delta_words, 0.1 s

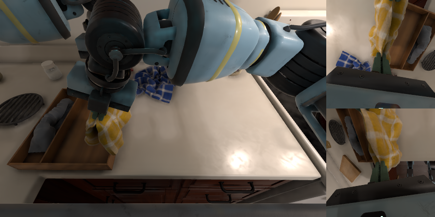R -153 261 212, -44 89 7, 90 44 0, 2. L -158 261 343, -10 99 -8, -100 -10 0, 3. Base. Head 0 49. Camera 1374, 0 75 66, 100 0 0

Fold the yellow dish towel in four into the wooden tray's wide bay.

R left 33 down 1 away 2 tipleft 3 close 2 L left 33 away 3 tipleft 1 close 3 B500500500
